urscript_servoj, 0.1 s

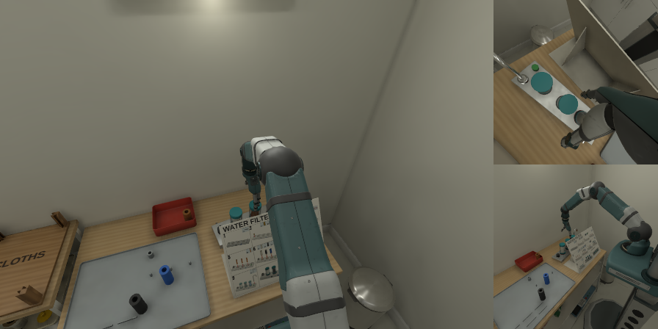R joints 8 53 71 56 167, 698 -95 228, 60 5 -80, -80 -7 -60, 96, tips 12 20 127, 25 129 111, 5 145 110. Torso joints 756. Base. Camera 22 145 940, 74 -25 -62, -32 -95 0
servoj([0.1362, 0.9304, 1.2416, 0.9695, 2.9165])
rq_move(0)
set_thumb([0.012, 0.020, 0.127])
set_index([0.025, 0.129, 0.111])
set_middle([0.005, 0.145, 0.110])
set_torso([0.756])
set_base([0.000, 0.000, 0.0000])

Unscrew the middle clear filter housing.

servoj([0.1601, 0.9746, 1.2139, 0.9543, 2.9157])
set_thumb([0.011, 0.021, 0.127])
set_index([0.025, 0.133, 0.108])
set_base([0.000, 0.000, 0.0003])
